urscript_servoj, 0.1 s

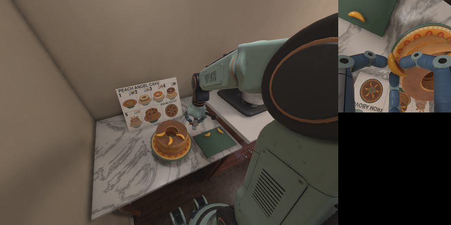R joints 14 2 115 2 55 -102, 366 -92 180, 0 0 -100, 5 100 0, 21, tips 0 -21 132, 16 8 132, -15 8 132. Torso joints 248. Base. Camera 50 179 650, 67 -27 -69, -38 -93 0
servoj([0.2454, 0.0311, 2.0069, 0.0416, 0.9514, -1.7847])
rq_move(217)
set_thumb([0.000, -0.021, 0.132])
set_index([0.016, 0.008, 0.132])
set_middle([-0.015, 0.008, 0.132])
set_torso([0.248])
set_base([0.000, 0.000, 0.0000])

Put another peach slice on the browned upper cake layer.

servoj([0.1693, 0.0336, 1.9924, 0.0380, 0.9587, -1.9952])
rq_move(221)
set_index([0.014, 0.008, 0.131])
set_middle([-0.013, 0.008, 0.131])
